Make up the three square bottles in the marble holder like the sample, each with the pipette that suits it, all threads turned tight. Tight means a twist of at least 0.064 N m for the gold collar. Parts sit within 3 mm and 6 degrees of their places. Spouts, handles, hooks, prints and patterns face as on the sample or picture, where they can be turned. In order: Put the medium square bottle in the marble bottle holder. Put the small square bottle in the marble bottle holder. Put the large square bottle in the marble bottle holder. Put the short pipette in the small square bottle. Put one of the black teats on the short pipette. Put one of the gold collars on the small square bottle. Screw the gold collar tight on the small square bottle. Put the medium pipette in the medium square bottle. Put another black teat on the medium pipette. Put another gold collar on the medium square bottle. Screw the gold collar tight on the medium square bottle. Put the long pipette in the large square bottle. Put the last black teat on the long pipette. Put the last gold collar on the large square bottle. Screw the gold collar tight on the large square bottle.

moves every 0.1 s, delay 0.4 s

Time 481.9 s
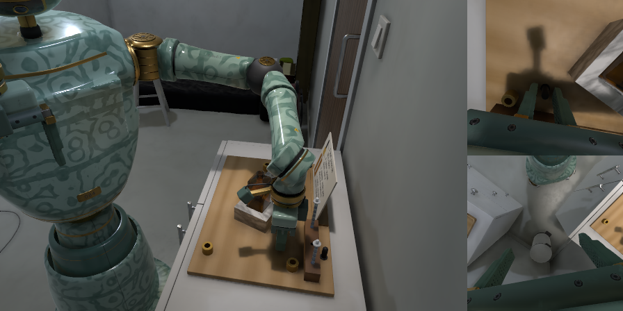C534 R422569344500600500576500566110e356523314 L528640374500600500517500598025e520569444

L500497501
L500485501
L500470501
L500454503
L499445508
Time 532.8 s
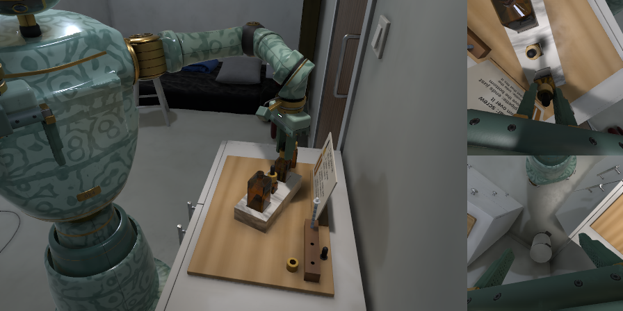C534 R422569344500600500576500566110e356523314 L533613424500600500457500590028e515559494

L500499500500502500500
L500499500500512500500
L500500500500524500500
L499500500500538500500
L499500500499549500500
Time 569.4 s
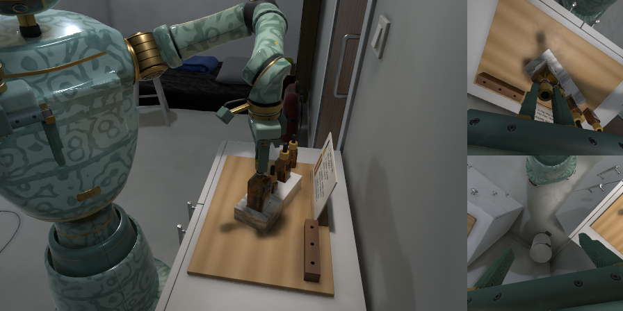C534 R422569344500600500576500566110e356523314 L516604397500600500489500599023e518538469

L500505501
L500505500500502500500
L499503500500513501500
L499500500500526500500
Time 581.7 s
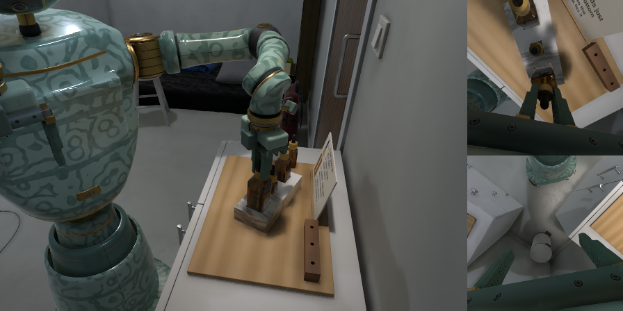C534 R422569344500600500576500566110e356523314 L516609397500600500530500405023e521556469

L500499500499554500500
L500499500499555500500
L500500500499554500500
L499500500500552499500
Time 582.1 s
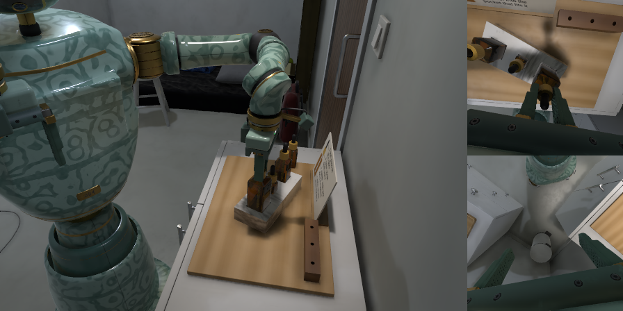C534 R422569344500600500576500566110e356523314 L516609397500600500452500412023e521559469

L499500501500540499500
L500499500500527500500
L500499500500520500500
L500499500500519500500
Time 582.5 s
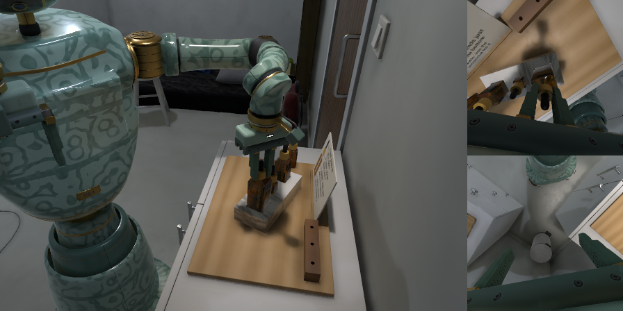C534 R422569344500600500576500566110e356523314 L516609397500600500402500482023e521563469

L499499500499519500500
L499500500499519500500
L500499500500519500500
L500499500500519500500
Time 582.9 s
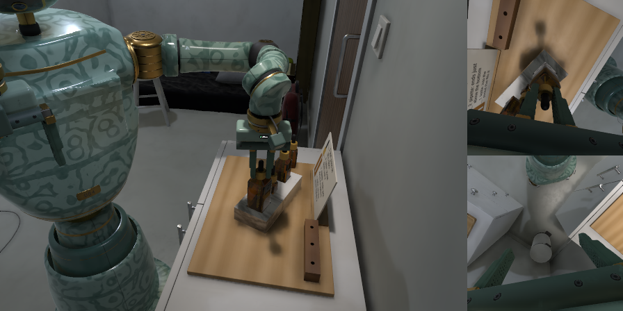C534 R422569344500600500576500566110e356523314 L516609397500600501400500510023e521565468

L500499500499514500500
L500499500500497500500
hold
hold
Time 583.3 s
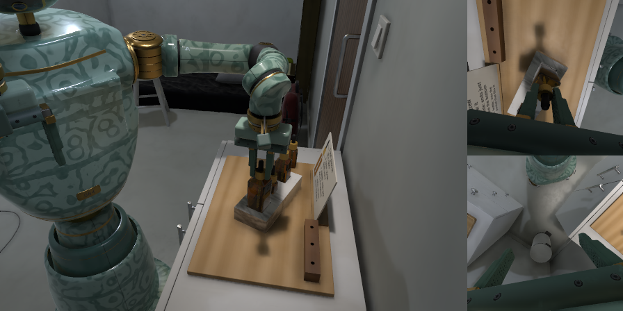C534 R422569344500600500576500566110e356523314 L516609397500600501407500538023e521566468

hold
hold
L499499501500500500513
hold
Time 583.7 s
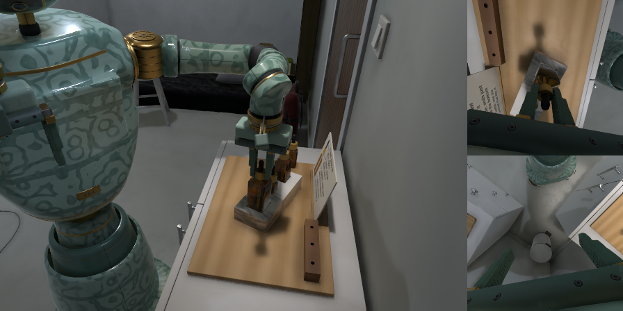C534 R422569344500600500576500566110e356523314 L516609397500600501407499536023e521566468

hold
L500500500
L500499500
L500489500
L499477501499500499500
L496464503
L493455506500500500540
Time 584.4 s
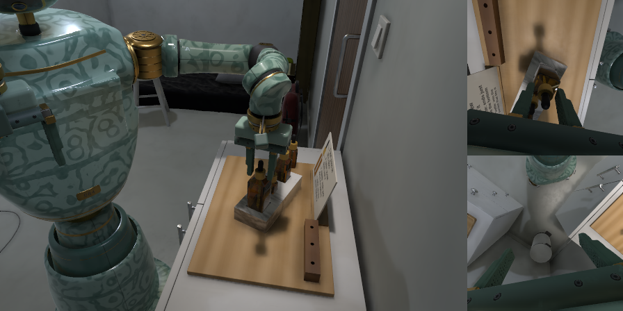C534 R422569344500600500576500566110e356523314 L516609397499600501407499536036e521566468

L485456514500500500540
L476465522500500500539
L476479522
L482493516
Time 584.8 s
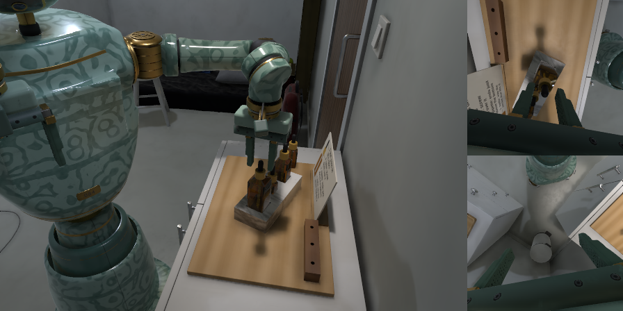C534 R422569344500600500576500566110e356523314 L515595398500600500407500536041e521558468

L490500509
hold
hold
hold
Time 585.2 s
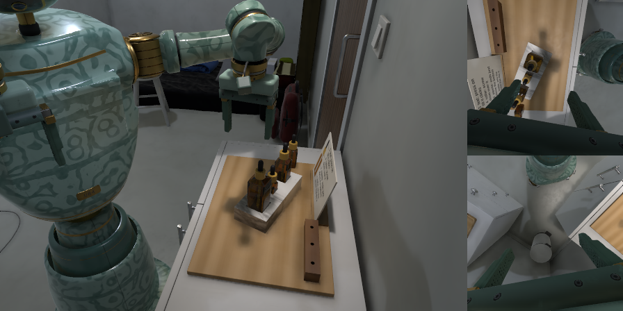C534 R422569344500600500576500566110e356523314 L507585406501600499407501536080e520552474

hold
hold
hold
hold
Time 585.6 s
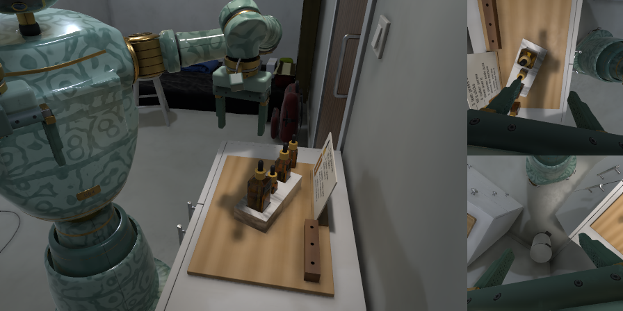C534 R422569344500600500576500566110e356523314 L505585407500600499407500536080e520552474

hold
hold
hold
hold
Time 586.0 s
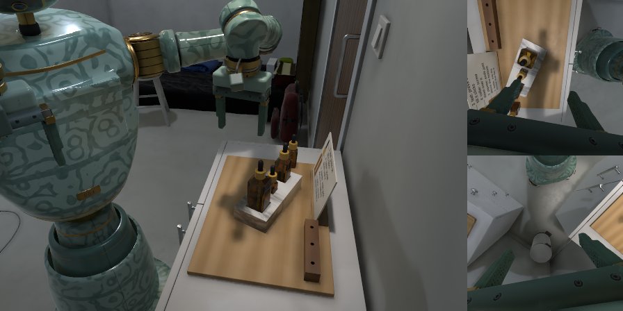C534 R422569344500600500576500566110e356523314 L505585407500600500407500536080e520552474

hold
hold
hold
hold
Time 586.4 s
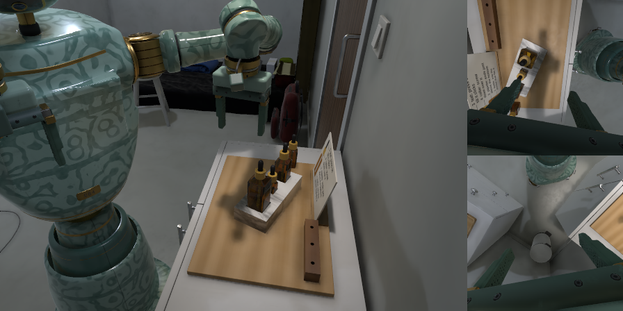C534 R422569344500600500576500566110e356523314 L505585407500600500407500536080e520552474

done
